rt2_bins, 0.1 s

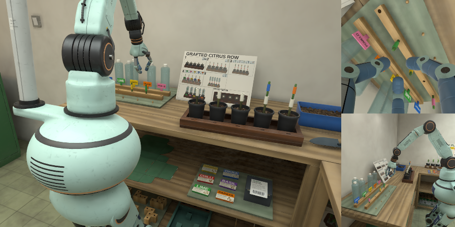R 546 124 192, 30 0 -96, -45 88 -14, 28, tips 0 -22 147, 19 11 146, -19 11 146. Base. Camera -594 -481 474, 86 33 -39, 36 -93 2

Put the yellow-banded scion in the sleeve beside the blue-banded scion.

0 133 143 119 128 127 132 205 128 128 128 128 128 128 128 128 128 128 128 128
